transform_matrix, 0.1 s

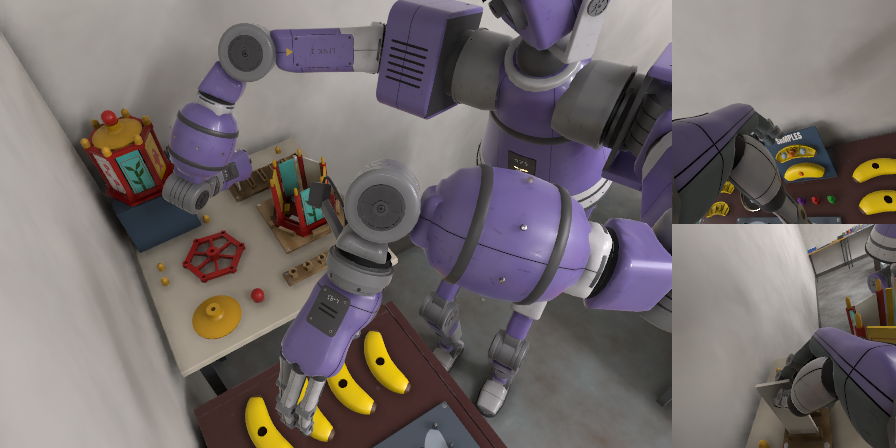R 271 -589 909, -41 -74 -54, -87 49 -1, 0, tips 15 41 124, 24 53 125, 7 54 125, -10 43 56. L 605 -7 1115, 0 0 -100, -100 0 0, 96, tips 15 12 123, 21 -106 124, 4 -106 125, -13 -107 122. Base. Camera 757 188 1632, -48 -46 -75, -62 78 -8
right matrix: -0.268 -0.871 -0.412 0.271 -0.465 0.492 -0.736 -0.589 0.844 -0.005 -0.537 0.909; gripper: 0.000; thumb: 0.015 0.041 0.124; index: 0.024 0.053 0.125; middle: 0.007 0.054 0.125; ring: -0.010 0.043 0.056
left matrix: 0.002 -1.000 0.003 0.605 -1.000 -0.002 -0.002 -0.007 0.002 -0.003 -1.000 1.115; gripper: 0.096; thumb: 0.015 0.012 0.123; index: 0.021 -0.106 0.124; middle: 0.004 -0.106 0.125; ring: -0.013 -0.107 0.122
base: 0.000 0.000 0.000

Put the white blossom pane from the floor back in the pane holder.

right matrix: -0.268 -0.871 -0.412 0.271 -0.466 0.491 -0.736 -0.589 0.843 -0.005 -0.538 0.903; thumb: 0.023 0.085 0.097; index: 0.017 0.027 0.110; middle: 0.004 0.031 0.110
